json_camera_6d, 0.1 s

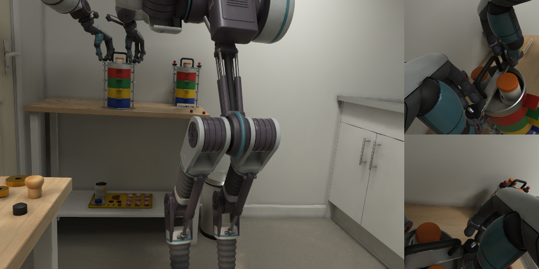R -354 -392 1709, -12 95 28, 45 -20 87, 31, tips 21 33 153, 34 83 154, 9 84 154. L -498 -395 1680, 3 98 20, -45 19 -87, 28, tips 21 -33 153, 34 -82 155, 8 -81 154. Base. Camera 1023, 7 -98 -20
{"right": {"position": [-0.354, -0.392, 1.709], "rotation": [-0.886, -0.229, 0.404, 0.449, -0.198, 0.871], "gripper": 0.031, "thumb": [0.021, 0.033, 0.153], "index": [0.034, 0.083, 0.154], "middle": [0.009, 0.084, 0.154]}, "left": {"position": [-0.498, -0.395, 1.680], "rotation": [0.895, 0.064, -0.442, -0.446, 0.192, -0.874], "gripper": 0.028, "thumb": [0.021, -0.033, 0.153], "index": [0.034, -0.082, 0.155], "middle": [0.008, -0.081, 0.154]}, "base": [0.000, 0.000, 0.000]}

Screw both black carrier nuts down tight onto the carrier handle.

{"right": {"position": [-0.354, -0.392, 1.709], "rotation": [-0.918, -0.217, 0.334, 0.377, -0.210, 0.902], "gripper": 0.030, "thumb": [0.022, 0.033, 0.154], "index": [0.034, 0.082, 0.155], "middle": [0.009, 0.083, 0.154]}, "left": {"position": [-0.498, -0.395, 1.680], "rotation": [0.913, 0.057, -0.403, -0.406, 0.198, -0.892], "gripper": 0.029, "thumb": [0.021, -0.032, 0.153], "index": [0.034, -0.082, 0.155], "middle": [0.008, -0.082, 0.155]}, "base": [0.000, 0.000, 0.000]}
